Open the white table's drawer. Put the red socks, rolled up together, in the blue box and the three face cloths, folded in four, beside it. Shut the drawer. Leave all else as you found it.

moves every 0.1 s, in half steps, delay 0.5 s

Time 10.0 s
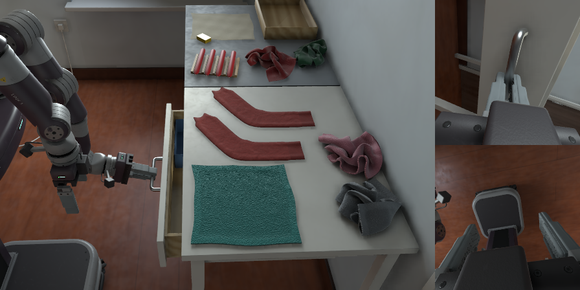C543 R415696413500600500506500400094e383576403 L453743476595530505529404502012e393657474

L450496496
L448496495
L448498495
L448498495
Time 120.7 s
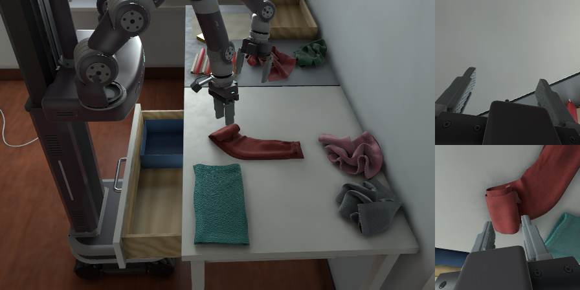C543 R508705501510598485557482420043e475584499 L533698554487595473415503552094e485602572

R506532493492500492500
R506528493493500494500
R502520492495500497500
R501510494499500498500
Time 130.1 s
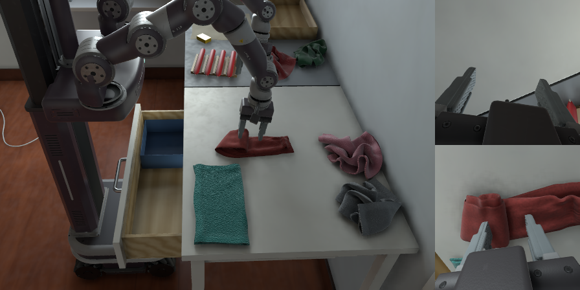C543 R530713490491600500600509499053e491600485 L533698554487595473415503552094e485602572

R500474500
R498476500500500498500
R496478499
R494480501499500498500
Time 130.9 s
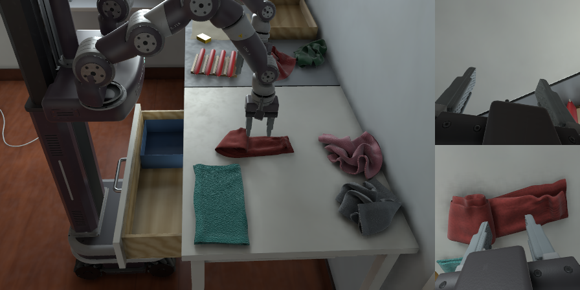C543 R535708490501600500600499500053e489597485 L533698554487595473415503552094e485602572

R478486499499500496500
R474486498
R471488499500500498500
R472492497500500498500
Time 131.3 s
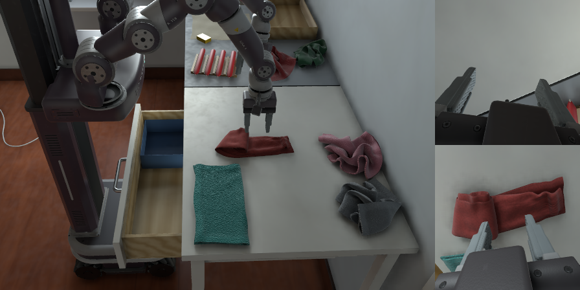C543 R533705490503600500600497500053e487593485 L533698554487595473415503552094e485602572

R482494498500500498500
hold
R498498501
hold
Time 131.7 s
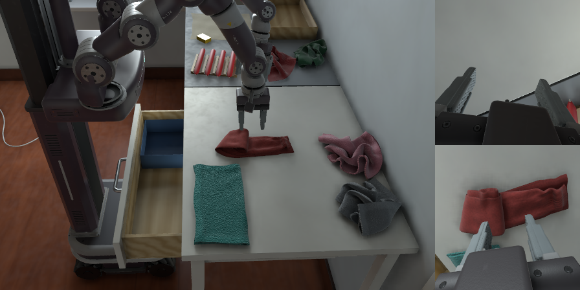C543 R528701490506600500600494501053e482587485 L533698554487595473415503552094e485602572

hold
R498498500
R494500499499502498500
R485502501498502491500
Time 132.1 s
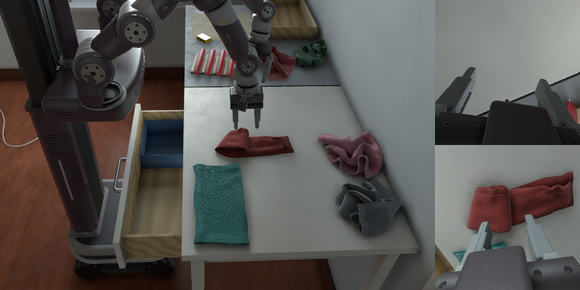C543 R525701489507600501600493501053e481586485 L533698554487595473415503552094e485602572

R479506501497504485495
R475508500496506481500
R474508498497506479496
R483504502498506481500
R488508505500506484500
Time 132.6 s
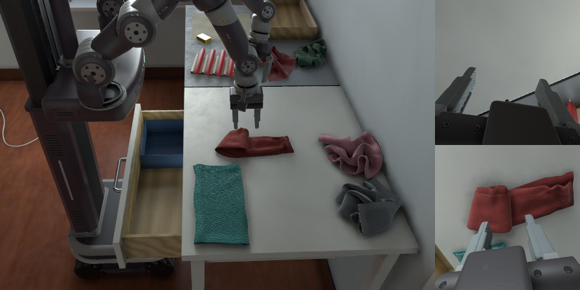C543 R525701489508600500600492500053e481586485 L533698554487595473415503552094e485602572

R491510504498504483500
R484516500498504483500
R482524500498504483500
R490526498498504483500
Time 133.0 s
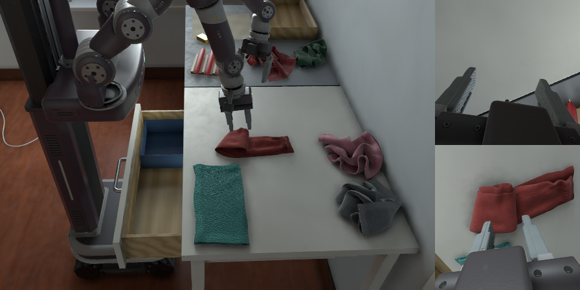C543 R520703490522597498597477496045e477583487 L533698554487595473415503552094e485602572

R499530498499504485500
R502536499499502487500
R504534499498500491500
R504526499499500494500
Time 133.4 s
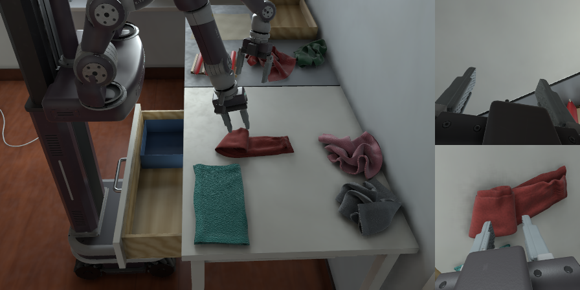C543 R519704491532595498595468494045e469587487 L533698554487595473415503552094e485602572

R504514499
R500504498500500498500
hold
hold
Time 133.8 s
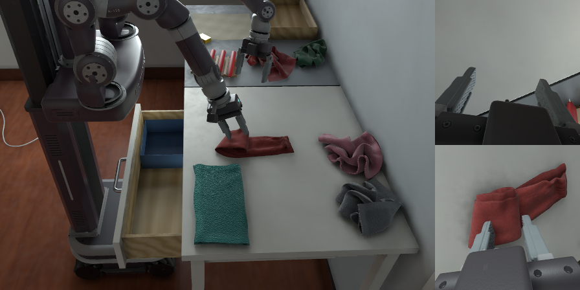C543 R519711491542591496590458492045e457600486 L533698554487595473415503552094e485602572

hold
hold
R498500501
R498502501
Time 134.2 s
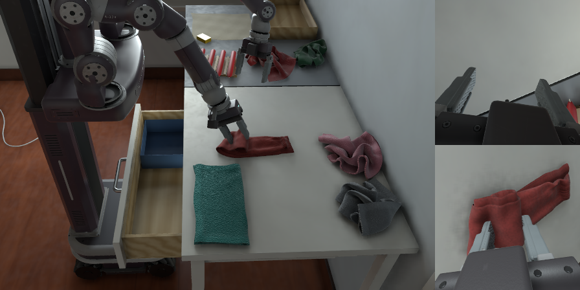C543 R520715490545589496589455492045e456605486 L533698554487595473415503552094e485602572

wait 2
R498500500500500500490
R502502499500498500490
R506504499500498498490
R508504500500500498490
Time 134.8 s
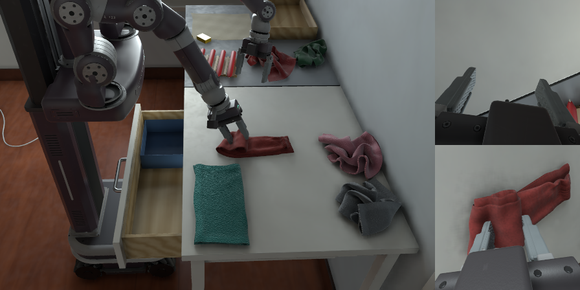C543 R520715490545589496589455492045e455606486 L533698554487595473415503552094e485602572

R506502499500500500490e512504501
R506500499500500500490e516498502 Le502502500
R506498499500500498490e510500500
R502498499500500498493
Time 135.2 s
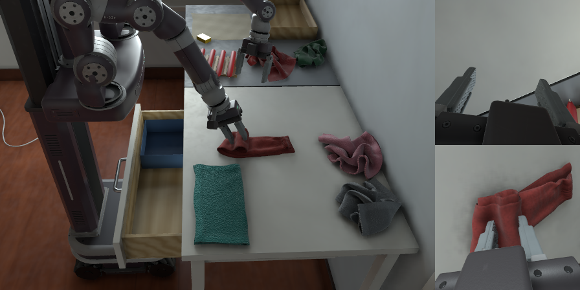C543 R520716490545589496589455493033e456607485 L533698554487595473415503552094e485602572

R500498500500500500494
hold
hold
hold
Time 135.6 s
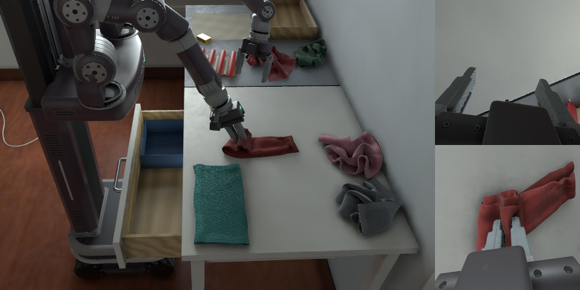C543 R522716490545589496589455493015e458607486 L533698554487595473415503552094e485602572

hold
hold
hold
hold
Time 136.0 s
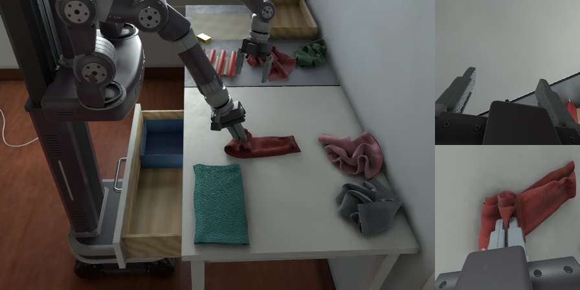C543 R522716490545589497589455493008e459606486 L533698554487595473415503552094e485602572

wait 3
Re492508500
R496500499
Re492508498
R498496500499500504500 L497496497500498500500
R498494500500500508500 L494498492500494500500
R496490499501500513500 L493498488498490500500
R494486499500498516500 L490496483498488501500
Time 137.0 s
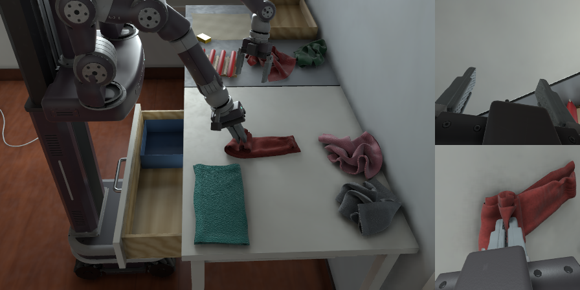C543 R522716490545589496589455493008e458607486 L533698554487595473415503552094e485602572

R494486501502498519500 L486496480500486502500
R494488501502498519500 L487496478498484500500
R494488499502498517500 L488496481498486500500
R496488499501500515500 L489494485500488502500
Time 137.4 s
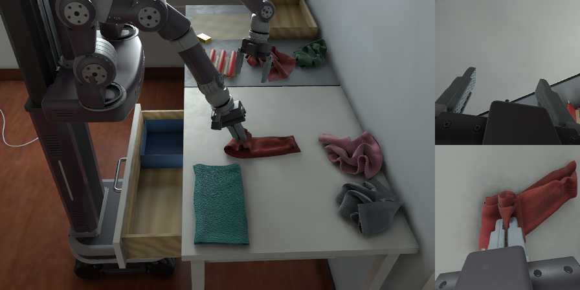C543 R522716490543590496590457493008e459605486 L532698553488595473414503550094e484602571

R496490501501500513500 L491496487500490502500
R494492501501498513500 L491498487498490500500
R492494500501498513500 L491496487498490500500
R491494502503498513500 L491494487498490501500
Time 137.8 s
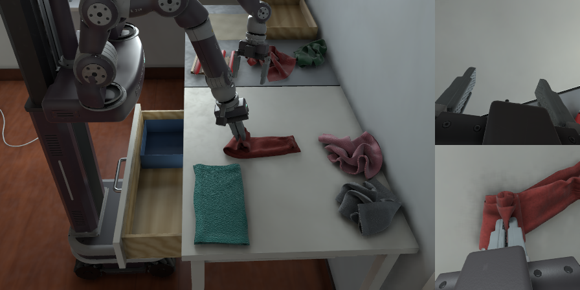C543 R521713490529596498596471494007e476593487 L530697548491595470408504540094e482599570

R491492504503498513500 L489496485498490501500
R489490503502498517500 L488496483498488500500
R491490504502498517500 L490496483500488500500
R493492502503498513500 L493496488500490502500
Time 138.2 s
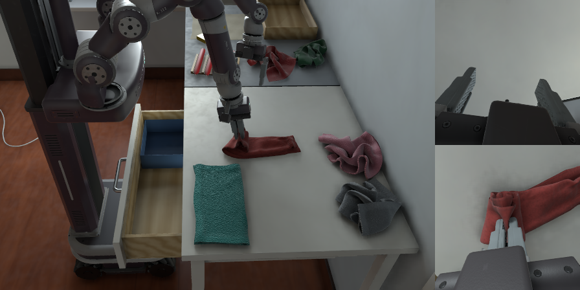C543 R520711490520598498598479494007e483590487 L529697546493595469406503533094e481597569

R496496501 L496498493
hold
hold
hold
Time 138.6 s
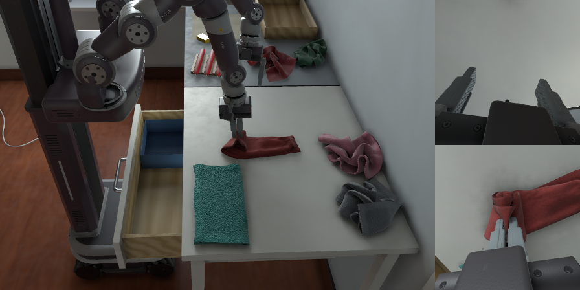C543 R519710490510600499599490495007e483589486 L527697542495594467403503525094e479595567

hold
R498496500
hold
hold
